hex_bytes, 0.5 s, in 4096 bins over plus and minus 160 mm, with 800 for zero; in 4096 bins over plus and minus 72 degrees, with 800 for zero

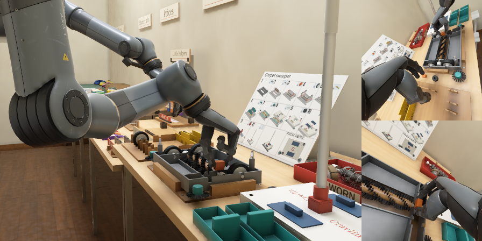R 93 238 854, -1 100 -1, 99 1 15, 9, tips 17 29 123, 25 63 125, 6 45 63, -14 43 56. L -45 157 1164, -1 100 0, -89 -1 45, 52, tips 16 -12 123, 27 -81 125, 6 -81 124, -13 -40 67. Base. Camera 1130, 0 16 99, 100 0 0

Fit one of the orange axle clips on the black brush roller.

7F480182F800800800FFF80080080080080080080080080080080080080080080080080080073D800800800800800800800800800800800800800800800
